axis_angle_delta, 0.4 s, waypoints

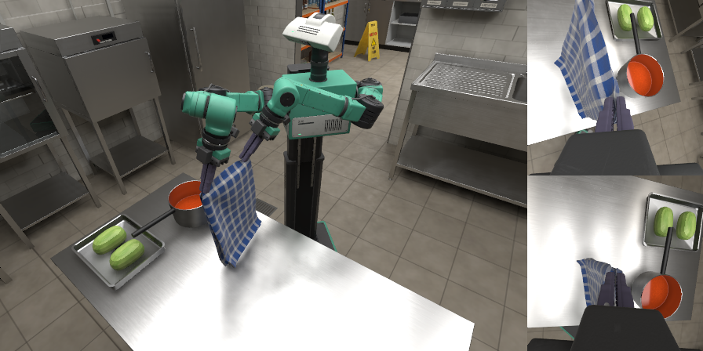R 487 -435 313, 4 -32 -95, -69 -69 21, 2. L 359 -316 315, -1 -57 -82, -73 -56 39, 4. Camera 1131 -335 831, -79 8 -61, 13 99 -4

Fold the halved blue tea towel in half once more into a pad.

right position: 1.6 1.7 1.1; rotation: 0.58 -0.79 0.21 1.3; gripper: 0.0
left position: 1.5 1.6 1.2; rotation: 0.70 -0.59 0.41 3.5; gripper: 0.0
